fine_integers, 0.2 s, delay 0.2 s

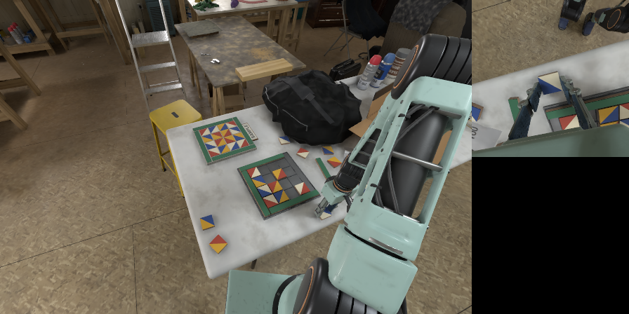R 397 -175 30, 0 0 -100, -46 89 0, 47. Base. Camera -3 142 798, 64 6 -77, 9 -100 0
39690,-17491,2999,7369,-30500,51,4740,0,0,0

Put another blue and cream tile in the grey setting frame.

39683,-17395,4398,7235,-30534,63,4352,6,-5,2
